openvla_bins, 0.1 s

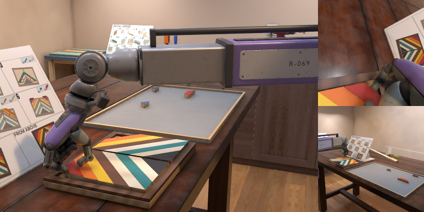R -186 140 843, 24 90 36, -89 35 -28, 4, tips 17 30 104, 18 66 106, 7 32 70, -8 29 65, -17 31 56. Base. Camera 392, 1 -96 -27

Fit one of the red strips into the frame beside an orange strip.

128 124 127 128 128 128 21 128 126 128 128 130 128 128 128 128 128 128 128 128 128 128 128 128 128
